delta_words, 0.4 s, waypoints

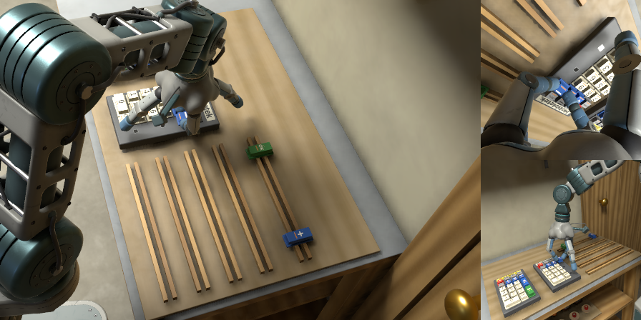R -27 804 663, -7 98 20, -33 -21 92, 14, tips 0 -16 157, 108 0 150, 0 17 157, -108 0 150. Camera 865, 8 82 57, 100 -10 0

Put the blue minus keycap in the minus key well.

R down 4 near 1 tipaway 0 close 14t500503499i500500500m500495498r500500500
